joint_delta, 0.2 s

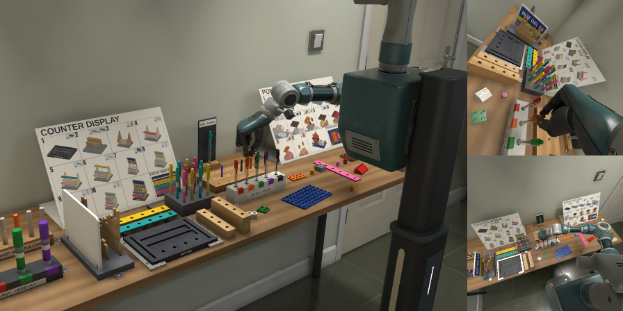R joints 70 32 -81 110 61 -56 12, 489 77 158, 10 1 -99, 41 91 5, 0, tips 14 34 125, 16 52 126, 7 44 72, -10 41 64, -21 39 57. Torso joints 710. Base. Camera -709 1152 785, 71 -60 -37, -64 -77 4

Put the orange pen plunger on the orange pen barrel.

R496501499502493504501501t500504499i501500499m500500500r500500500l500500500 B500500500
